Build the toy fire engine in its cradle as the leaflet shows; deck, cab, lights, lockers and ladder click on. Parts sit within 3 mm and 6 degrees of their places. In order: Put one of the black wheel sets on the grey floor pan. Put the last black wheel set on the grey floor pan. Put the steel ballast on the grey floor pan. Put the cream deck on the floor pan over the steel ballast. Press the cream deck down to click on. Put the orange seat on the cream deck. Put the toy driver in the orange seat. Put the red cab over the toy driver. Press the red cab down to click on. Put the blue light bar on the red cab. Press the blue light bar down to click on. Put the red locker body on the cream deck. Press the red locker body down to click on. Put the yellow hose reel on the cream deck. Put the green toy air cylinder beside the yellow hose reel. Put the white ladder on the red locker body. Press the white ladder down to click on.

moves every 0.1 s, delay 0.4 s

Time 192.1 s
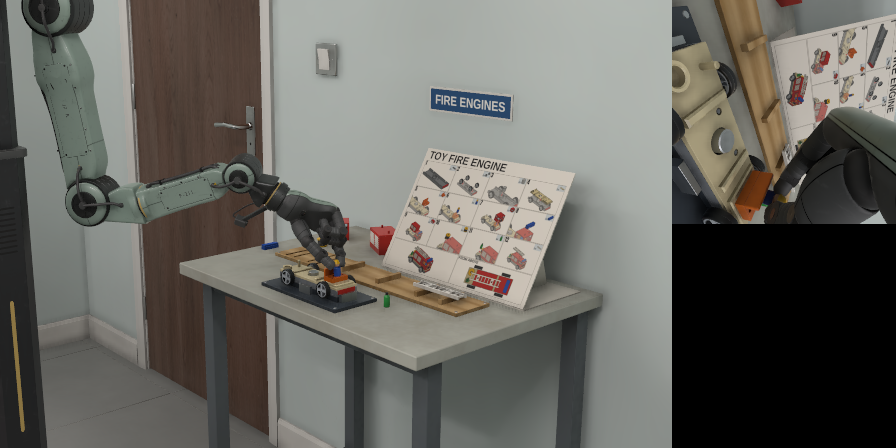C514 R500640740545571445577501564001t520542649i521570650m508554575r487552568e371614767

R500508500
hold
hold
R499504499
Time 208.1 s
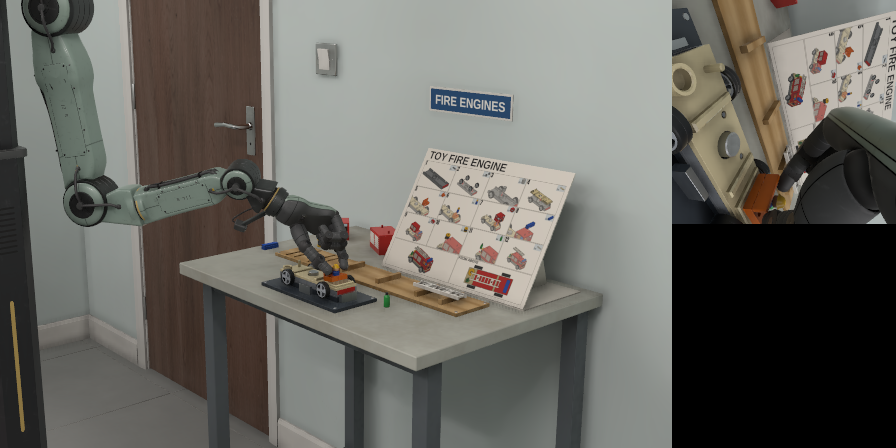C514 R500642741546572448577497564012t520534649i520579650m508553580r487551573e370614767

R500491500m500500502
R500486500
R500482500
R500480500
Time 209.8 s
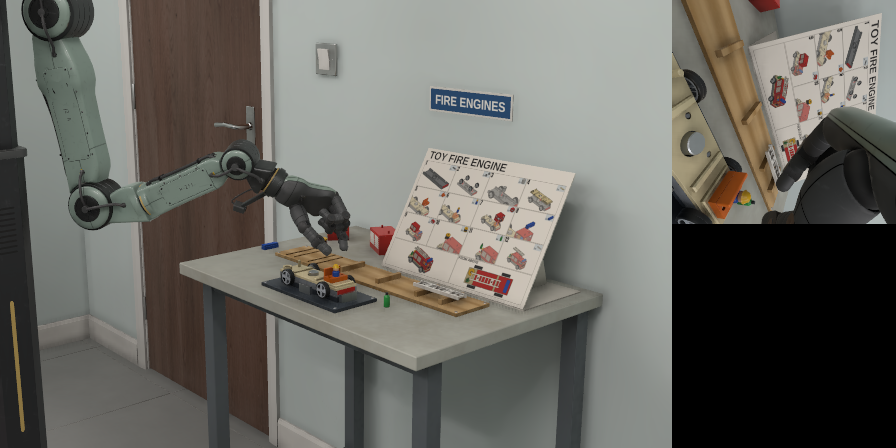C514 R500632741546572448577497564012t520534649i521578650m508552589r487548579e373616766

Re510517498
Re509516498
R500500500e509514498
Re508512498
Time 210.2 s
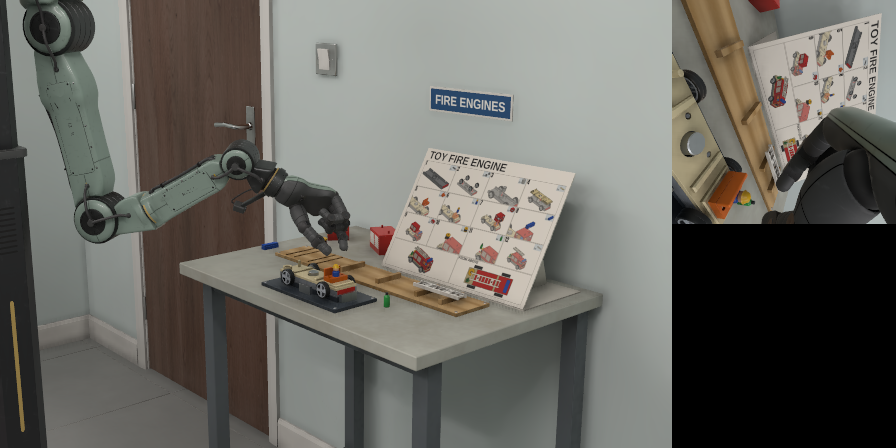C514 R500632741546572448577496564012t520534649i521578650m508552589r487548579e376624765

Re506509499
R500501500
hold
hold
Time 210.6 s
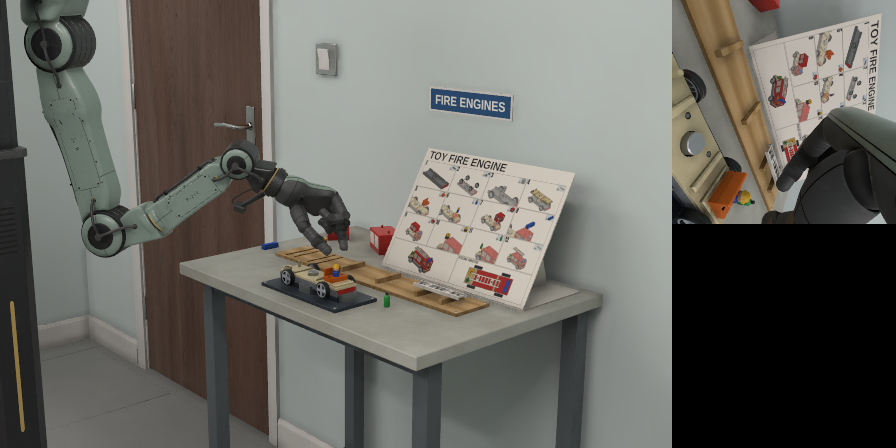C514 R500632741546572448577497564012t520534649i521578650m508552589r487548579e379631764

R501501506501503501500t500497500i499504500
R501501512503506503500t500493500i499507500
R502500519505509504500t500490500i499510500
R502500524506512504500t500489500i499511500
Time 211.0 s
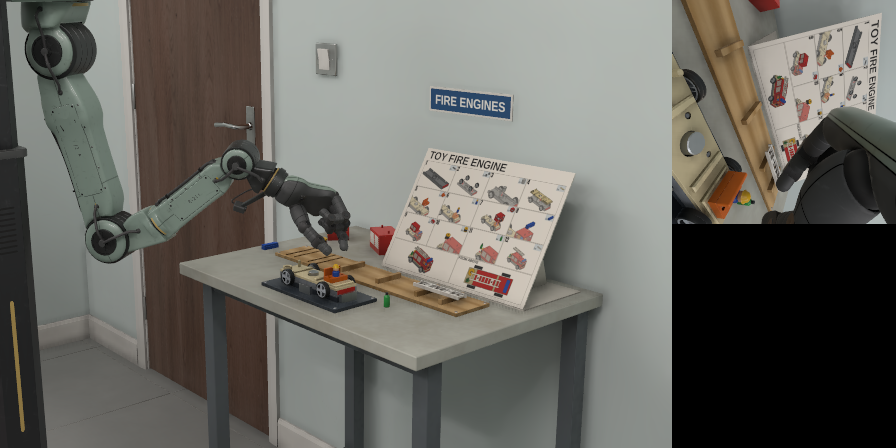C514 R500632741546572448577496564012t520534649i521578650m508552589r487548579e381633764

R502500529507514505500t500489500i500511500
R502500531509515505500t500489500i500511500
R503499532510515504500t500491500i500508500
R503499531509516504500
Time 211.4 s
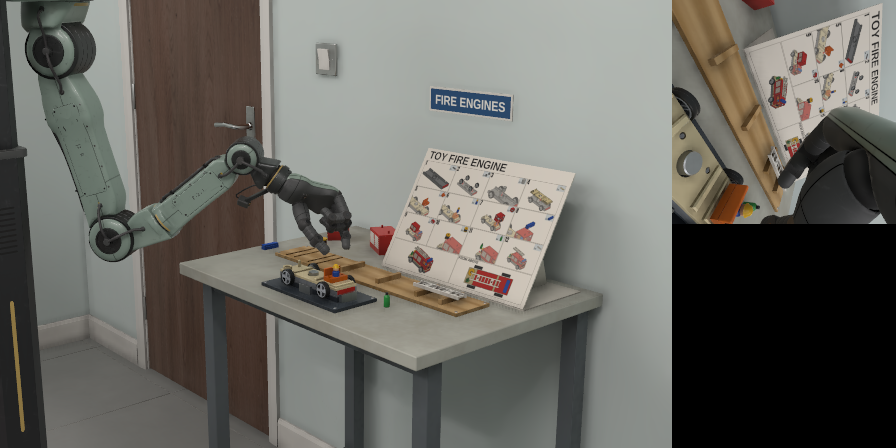C514 R500632745539576448582497557021t520528649i520584650m508552589r487548579e383633765

R502500531509516504500
R502499531510516502500
R502499531510516502500
R502499531511515501500
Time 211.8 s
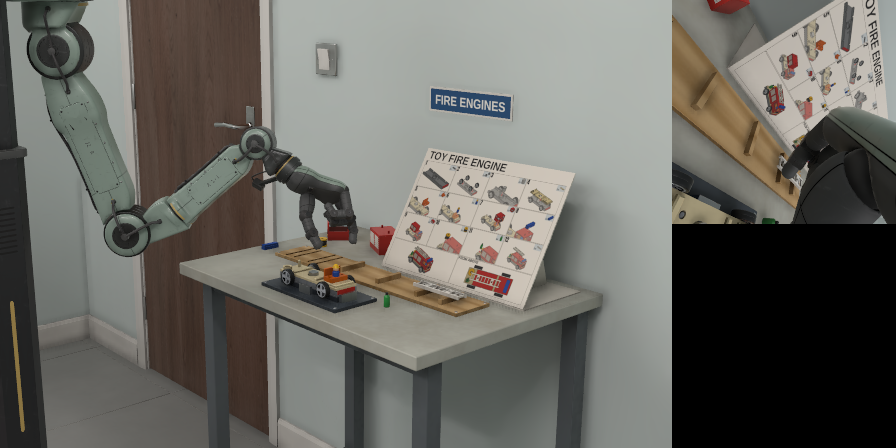C514 R500633759522584451593497537041t519515649i520598650m508552589r487548579e390631770

R502500531511515501500
R501500530510516500500
R501499530510516499500
R500500530510516499500
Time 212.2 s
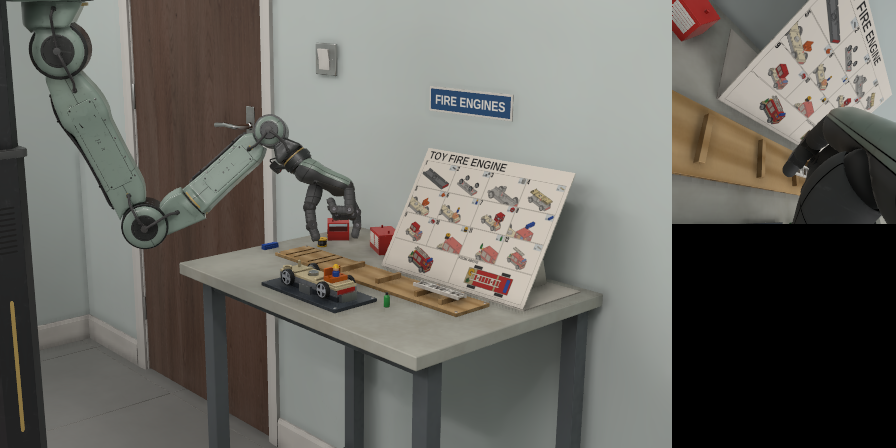C514 R500633773507592460599497512044t520513649i519599650m508552589r487548579e397628776

R501499530510516499500
R501500530510515498500
R500500530510515497500
R499500530510516496500
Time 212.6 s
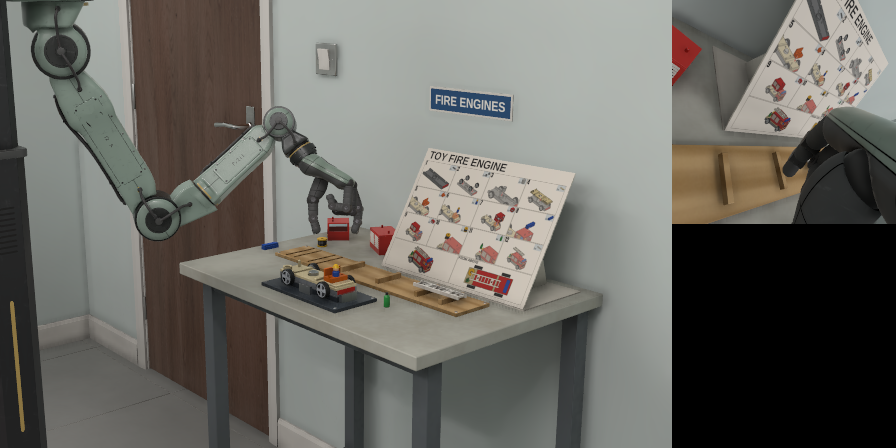C514 R501633787499597475599497488044t520513649i519599650m508552589r487548579e402625781

R500500530510516496500
R500501530509516495500
R499501531509516495500
R499501530508516494500
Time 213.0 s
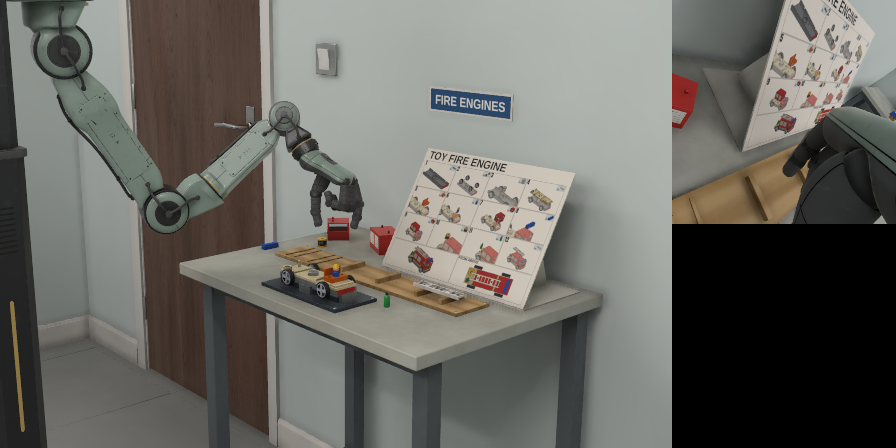C514 R501633801498599490593498464044t520513649i519599650m508552589r487548579e404623787

R499501530508515494500
R499501531508515493500
R499502531507516493500
R498502531507516493500
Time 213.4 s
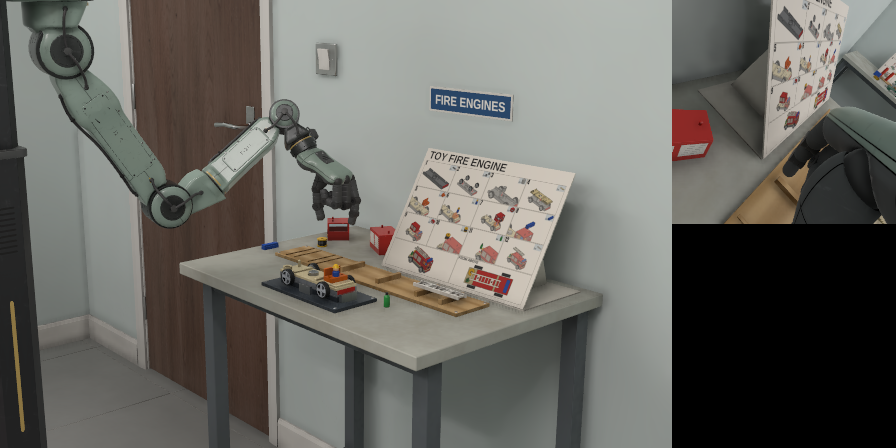C514 R501633815505600504581498442044t520513649i519599650m508552589r487548579e405621793

R498502532506516492500
R498503532506516491500
R498504532505516491500
R498504532505516491500
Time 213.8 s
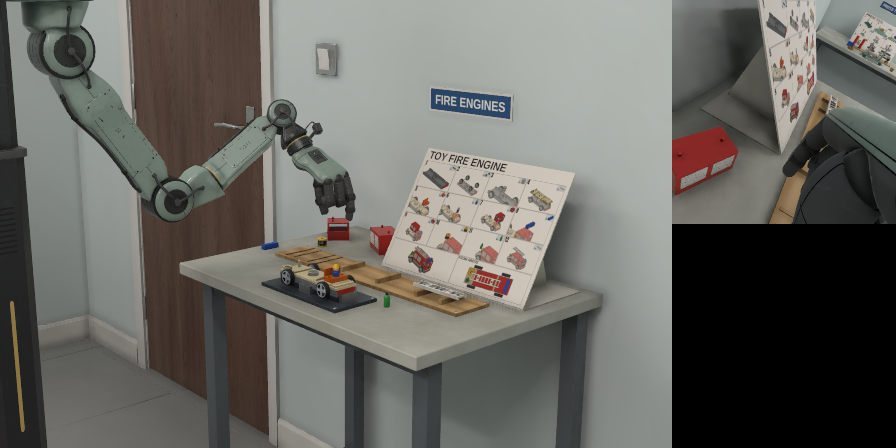C514 R501634828517598513565499424044t520513649i519599650m508552589r487548579e404619800

R498505532504515491500
R499505532504515491500
R499506532503516490500
R498507531503515491500
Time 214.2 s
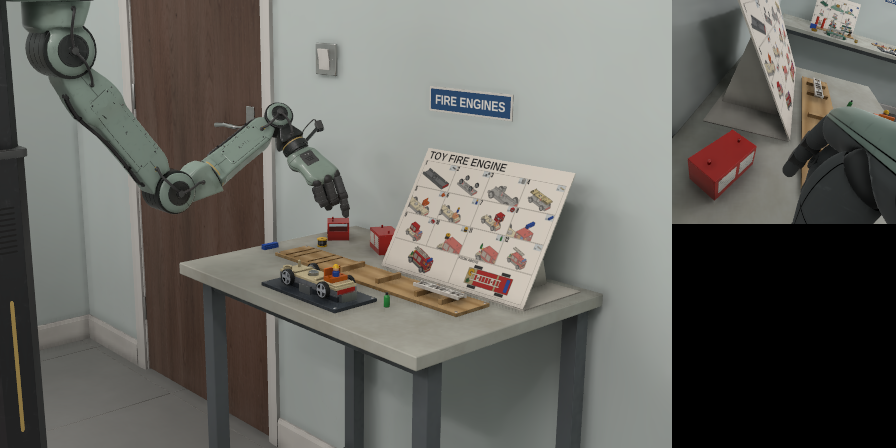C514 R501635843533593515544499410044t520513649i519599650m508552589r487548579e404616809

R498509528502513492500
R499509525501512492500
R500509520501510494500
R500508514501507496500
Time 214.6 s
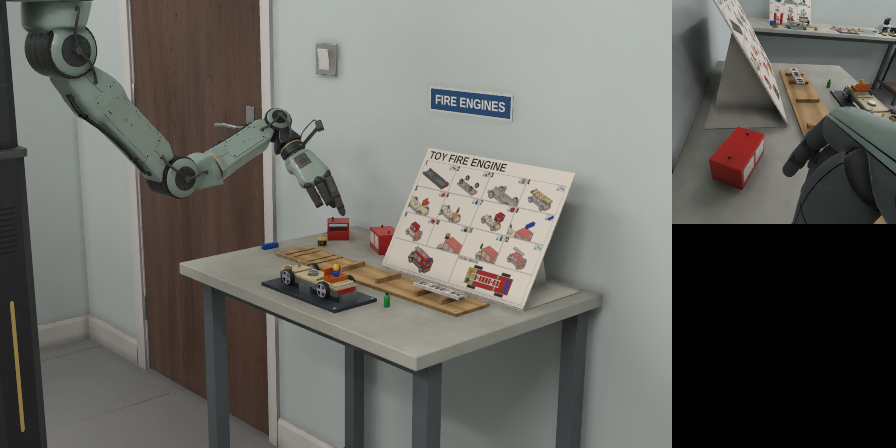C514 R501637856549587509521499402044t520513649i519599650m508552589r487548579e405609820

R499505508
hold
hold
R500500499500500500500
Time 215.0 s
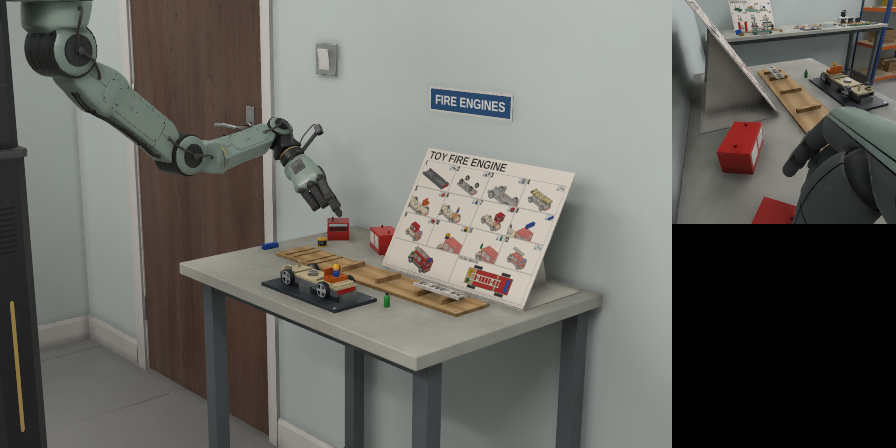C514 R501641867560580501502499400044t520513649i519599650m508552589r487548579e408598831

hold
hold
R500504500
R500510499
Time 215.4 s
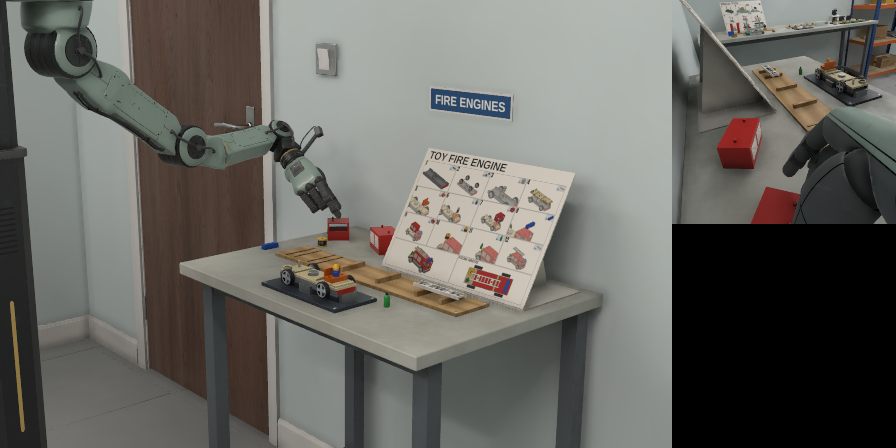C514 R501642869561579499500500400044t520513649i519599650m508552589r487548579e409595833

R501514499
R501517500
R500515500
R499512500
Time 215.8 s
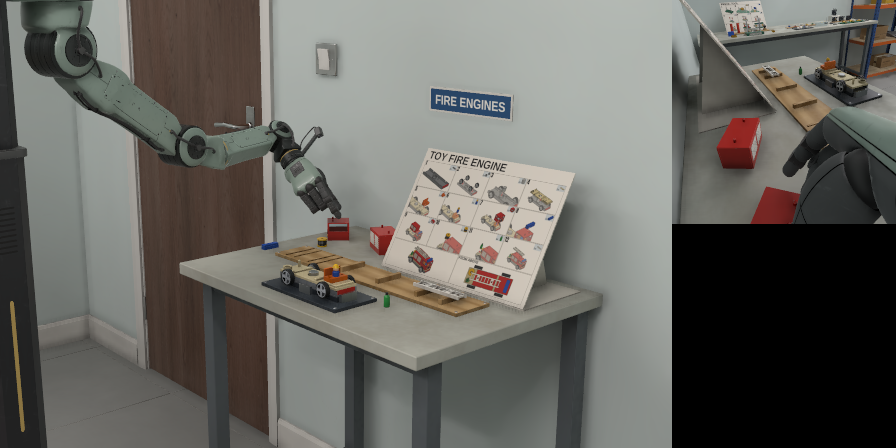C514 R501643869561579499500499400044t520513649i519599650m508552589r487548579e409595833

R499508500501501500500
R500505500
R501502500500500500500
hold
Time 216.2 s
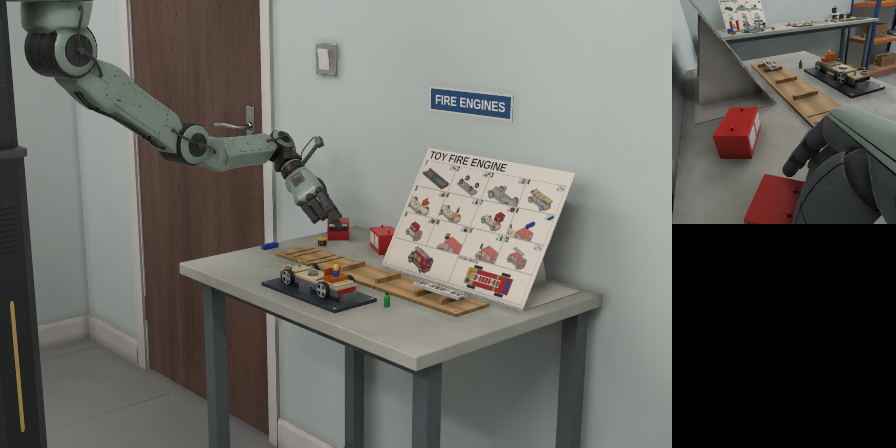C514 R501650869562579499500499400044t520513649i519599650m508552589r487548579e409593834

hold
Rt500503500
Rt500506500i500496500
Rt500506500
